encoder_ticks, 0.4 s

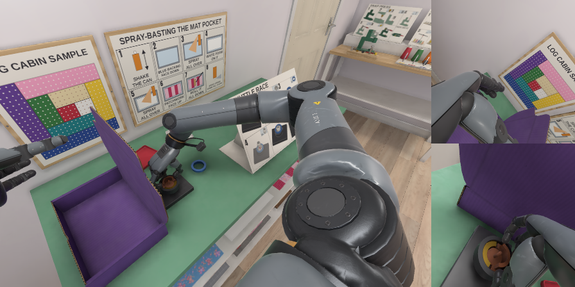R joints 58 75 -71 100 121 -52 -64, 536 -235 53, 0 1 -100, 10 99 1, 29, tips 17 15 108, 27 78 109, 6 44 75, -13 40 66. L joints 71 63 -47 128 -132 76 -16, 530 -5 350, 53 -78 -32, -66 -62 43, 96, tips 17 13 122, 29 -106 123, 6 -107 125, -18 -107 121. Torso joints 661. Base. Camera 110 -58 604, 54 -52 -66, -69 -72 0
2705,2906,1240,3180,3426,1460,1317,29,17,15,108,27,78,109,6,44,75,-13,40,66,2852,2764,1512,3505,545,2910,1862,96,17,13,122,29,-106,123,6,-107,125,-18,-107,121,661,0,0,2048

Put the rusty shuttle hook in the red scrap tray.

2704,2904,1239,3180,3425,1462,1317,21,17,20,108,27,71,109,6,44,75,-13,40,66,2852,2764,1512,3504,545,2909,1861,96,17,13,122,29,-106,124,6,-107,125,-18,-107,121,661,0,0,2048
